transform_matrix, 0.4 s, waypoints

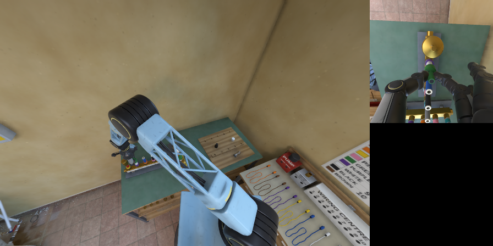R 456 640 197, 6 2 -100, 93 37 7, 7, tips 0 -17 175, 30 95 177, 0 13 178, -30 105 172. Base. Head 3 47. Camera 20 208 1104, 68 4 -73, 5 -100 0
matrix: -0.369 0.927 0.064 0.456 0.929 0.369 0.024 0.640 -0.002 0.068 -0.998 0.197; gripper: 0.007; thumb: 0.000 -0.017 0.175; index: 0.030 0.095 0.177; middle: 0.000 0.013 0.178; ring: -0.030 0.105 0.172
base: 0.000 0.000 0.000
head: 0.054 0.820

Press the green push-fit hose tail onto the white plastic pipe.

matrix: -0.370 0.927 0.064 0.455 0.929 0.369 0.024 0.639 -0.001 0.069 -0.998 0.184; gripper: 0.000; thumb: 0.000 -0.003 0.169; middle: 0.000 -0.011 0.166; ring: -0.030 0.107 0.171
